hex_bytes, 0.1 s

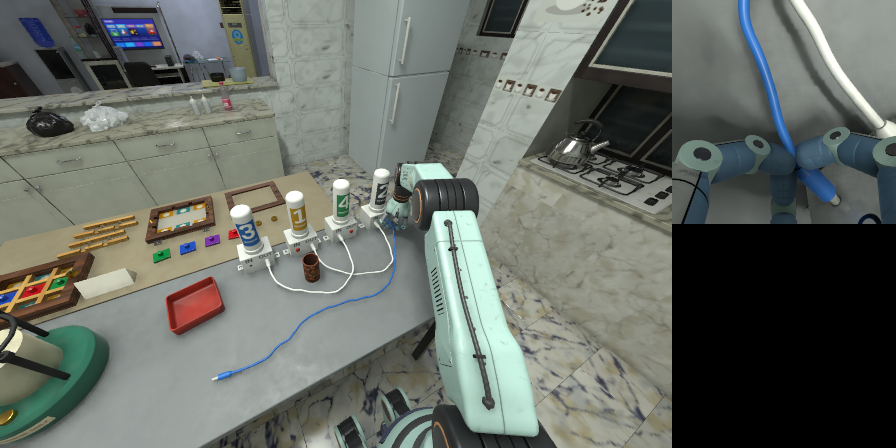R 239 646 670, 0 100 0, -66 0 75, 1, tips 0 0 132, 12 10 132, -9 5 131. Base. Camera 678, 0 68 73, 100 0 0

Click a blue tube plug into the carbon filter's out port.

7F28227FE7FF7FF817F2980081F7E17DB7EC7D98217ED7D9800800800
